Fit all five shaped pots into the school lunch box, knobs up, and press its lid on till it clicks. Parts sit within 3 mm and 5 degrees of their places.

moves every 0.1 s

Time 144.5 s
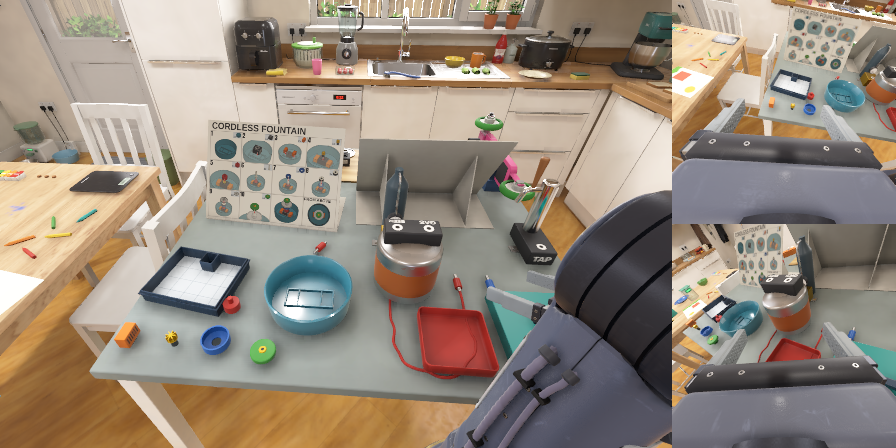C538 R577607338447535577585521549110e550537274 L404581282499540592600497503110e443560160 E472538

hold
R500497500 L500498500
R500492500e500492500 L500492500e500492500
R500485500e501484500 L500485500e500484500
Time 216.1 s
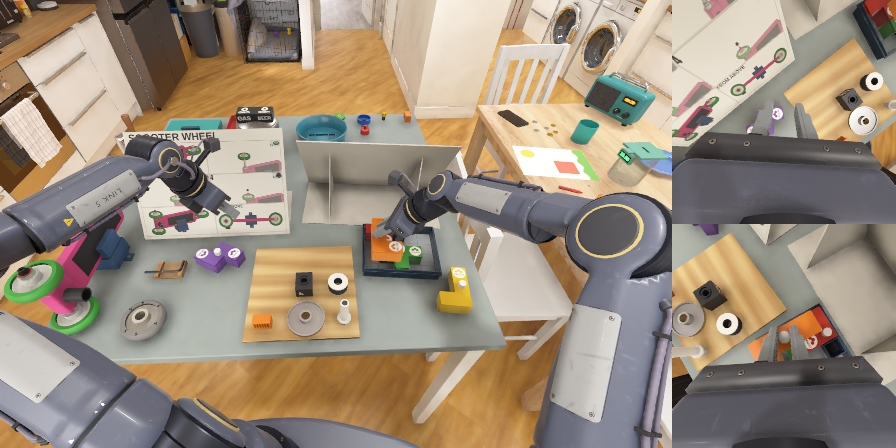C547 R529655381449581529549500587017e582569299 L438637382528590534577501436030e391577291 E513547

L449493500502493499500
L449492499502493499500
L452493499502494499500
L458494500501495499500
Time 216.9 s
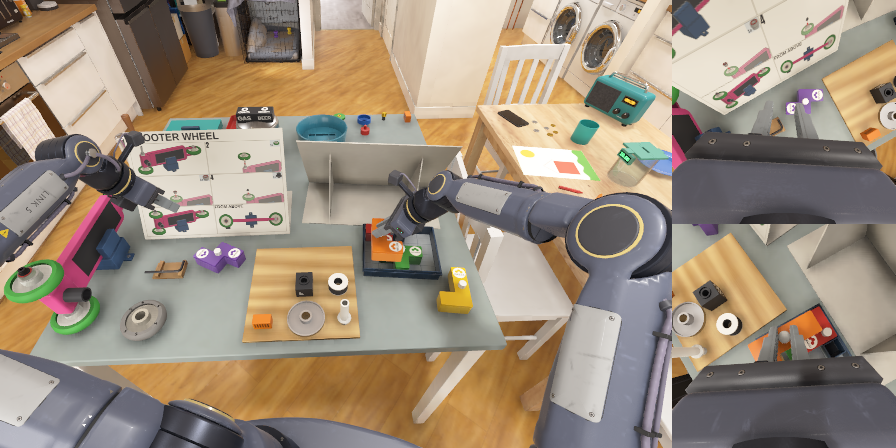C547 R529655381449581529549500587017e582569299 L406633382525587541585500448030e385581280 E513547

hold
hold
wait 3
L502498498
hold
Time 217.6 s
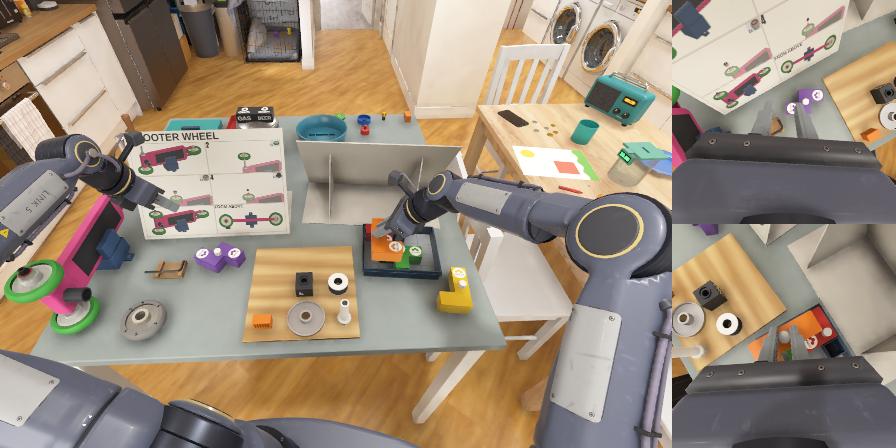C547 R529655381449581529549500587017e582569299 L407633382525587541585500448030e385581280 E513547

hold
hold
R497503500
R493509502500499501500
R493514502
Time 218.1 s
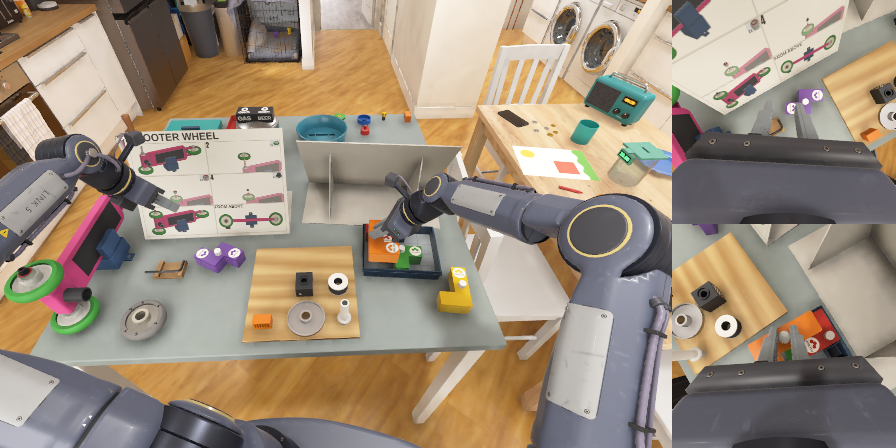C547 R527658381448581528548500588017e581570300 L407633382525587542585500448030e385581280 E513547

R497517501
R499519500
R500520499
R501517499
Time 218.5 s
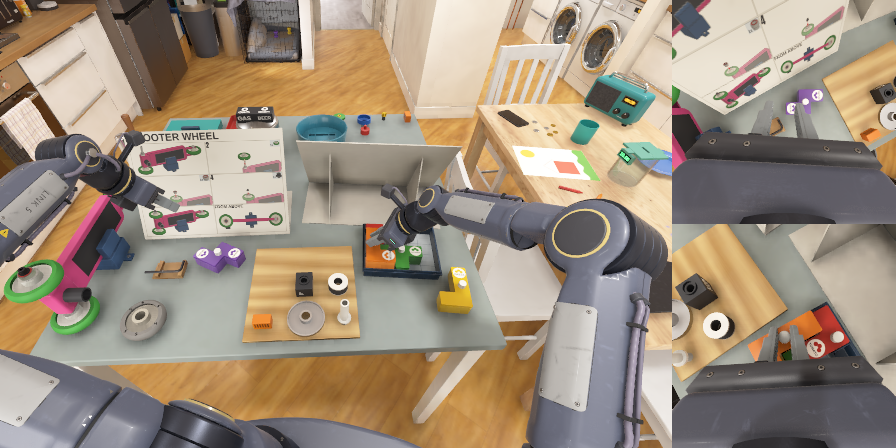C547 R526666382448581528548500588017e581576304 L407633382525587541585500448030e385581279 E513547

R501515499
R501512499
R501509498
hold
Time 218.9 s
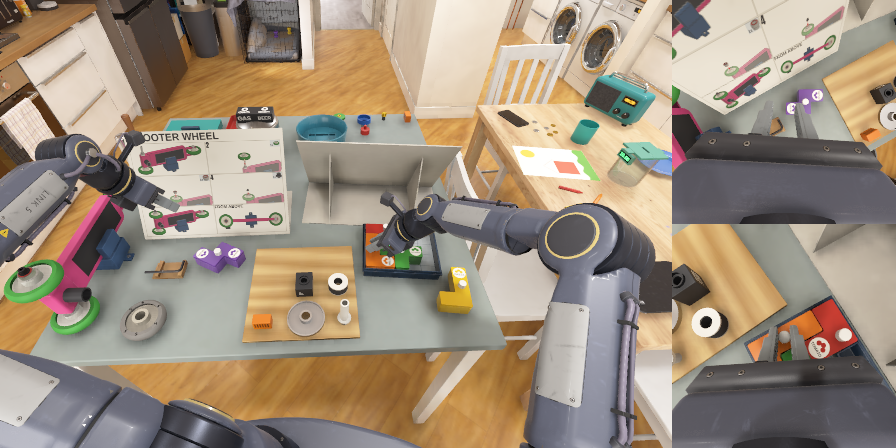C547 R526671382448581528548500588017e582579305 L407633382525587541585500448030e385581279 E513547

hold
hold
R500500499500500500514 L506507496501502499507
L511516493503504498500
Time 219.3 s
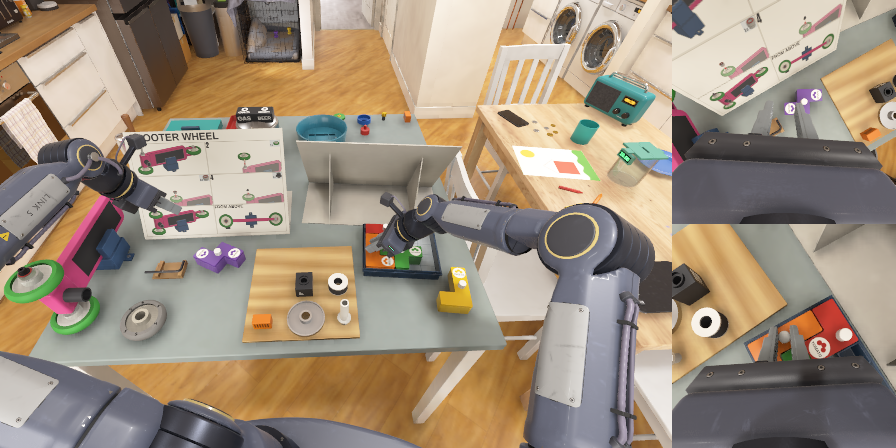C547 R526671382448581528548500588017e581579306 L408635381527587542584500446030e384581279 E513547

L516526491504506497500
R501498499 L522535489505507496500
R503491498 L525540489506508496500
R505483496500500500507 L525543491506508496500
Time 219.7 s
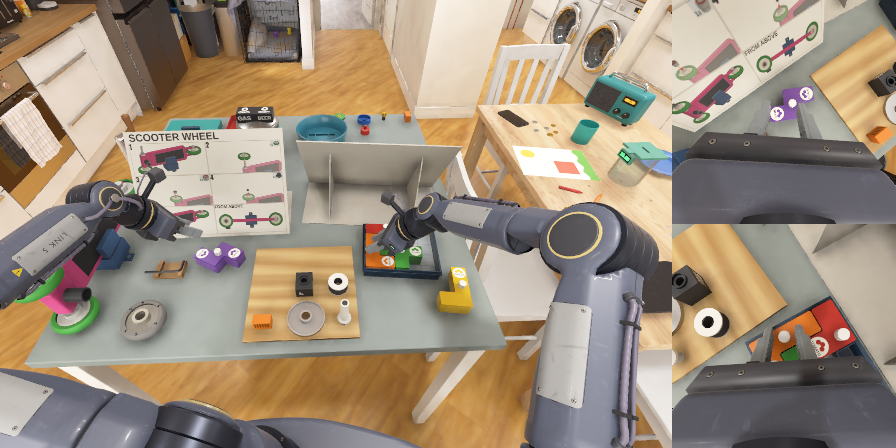C547 R527669382448581528548500588037e582578305 L418652377536582545577500437037e379591275 E513547

R508472494500502500500 L522541497504505497500
R513465492500504500500 L518536504502503498500
R522463487500508500500 L514528506
R530468481500513500500 L508518505
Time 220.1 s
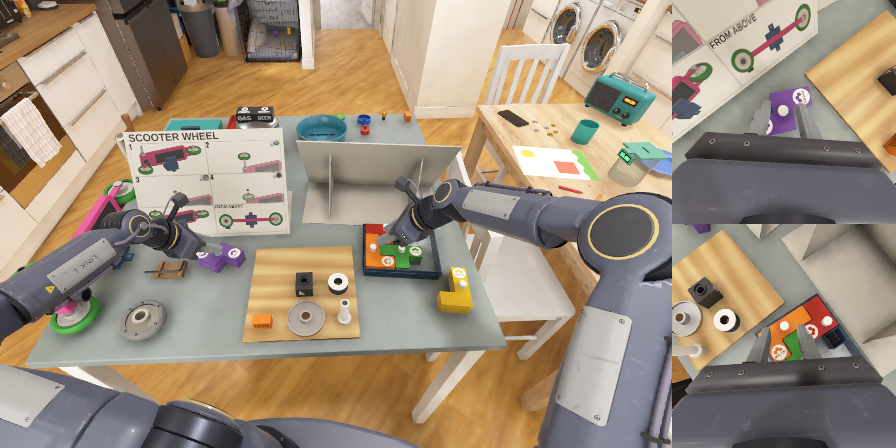C547 R534655377451581533556500583038e584567297 L425666379541579546575500434037e378602279 E513547

R535480477500516500500 L504507502
R539490476500518500500e514477469
R540496476500518500500
R539498476500518500500
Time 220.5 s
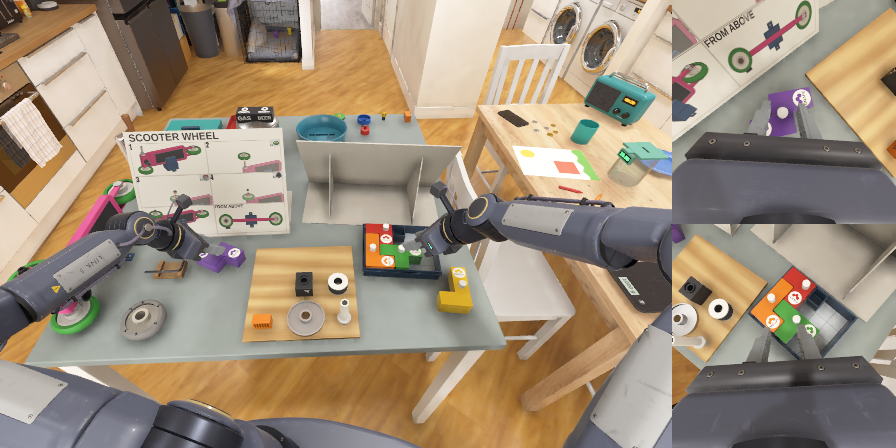C547 R550651367462581545576500565038e589556283 L425668380540579546575500434037e378603281 E513547

R539500475500518500500
R539501475500518500500 L500499499
R539503475500518500500
R540506475500519500500
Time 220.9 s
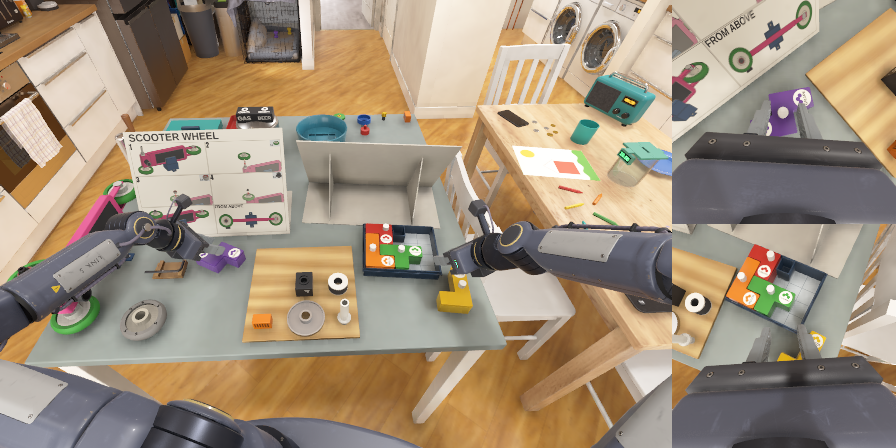C547 R567652356476580554591500541038e591549272 L425668380540579546575500434037e378603281 E513547

R538512477500518500500
R535519481500516499500
R525528492500512499500
R513532503499507500500
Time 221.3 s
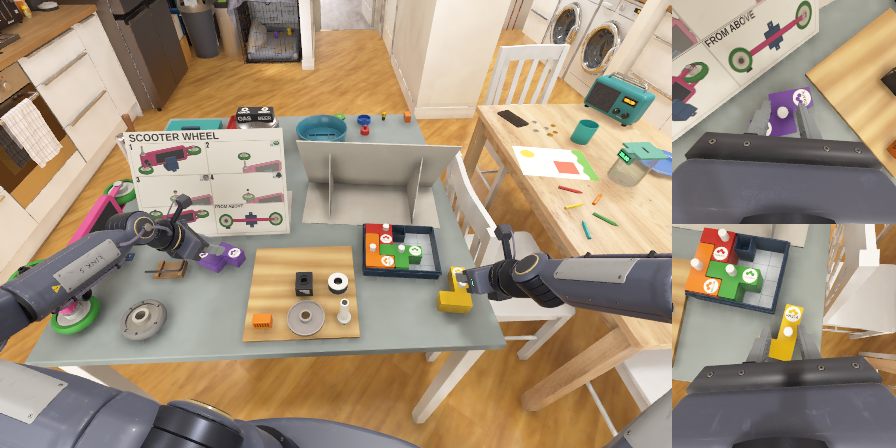C547 R580662351488581558598499521038e595550270 L425668380540579546575500434037e378603281 E513547

R504525508
R500516507
R499507503501500500500
hold
